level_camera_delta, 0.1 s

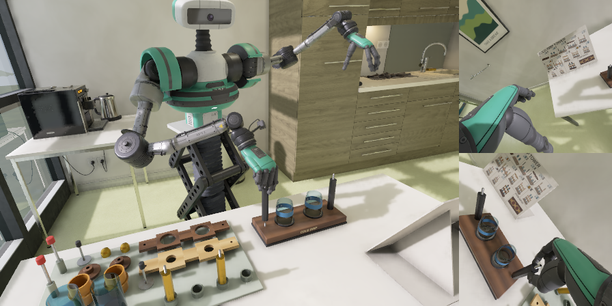R 87 402 677, -1 100 -3, 69 -1 -73, 7, tips 15 31 124, 16 63 125, 7 45 62, -10 43 56, -22 42 51. L 520 104 1096, 0 100 0, -61 0 79, 96, tips 15 12 123, 21 -106 124, 4 -106 125, -13 -107 122, -28 -104 102. Base. Camera 1309, -2 38 92, 100 5 0

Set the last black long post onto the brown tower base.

R500505500500500500493t502518494i502484494m500500500r500500500l500500500 L500500500
